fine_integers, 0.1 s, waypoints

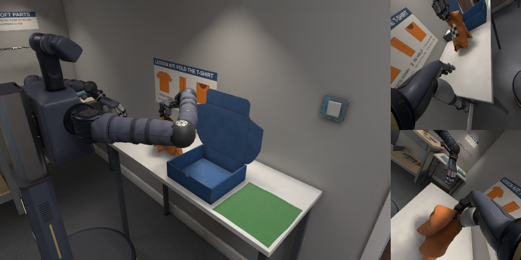R 476 -129 1021, -1 30 -95, -1 95 30, 0, tips 8 50 120, 18 57 126, 2 60 128, -12 49 122, -27 51 109. L 386 209 933, 8 -15 -99, -53 83 -16, 96, tips 15 12 123, 21 -106 124, 4 -106 125, -12 -107 122, -28 -101 104. Base. Camera -269 -1077 1549, 64 63 -44, 70 -71 1
47551,-12917,102101,135,-31023,-4708,0,793,4972,11973,1766,5684,12572,222,6010,12806,-1217,4940,12219,-2727,5102,10925,38597,20942,93332,-8671,29740,-2508,9600,1542,1244,12296,2112,-10640,12396,423,-10618,12521,-1217,-10666,12152,-2767,-10093,10408,0,0,0

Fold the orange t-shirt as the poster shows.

47532,-7161,102598,56,-31181,-4197,0,1924,7096,10775,2002,3604,11665,474,4435,12077,-1299,4953,12184,-2720,5098,10926,38626,20909,93278,-8610,29748,-2499,9600,1535,1248,12297,2103,-10629,12415,415,-10666,12536,-1232,-10752,12142,-2819,-10378,10236,107,0,-6
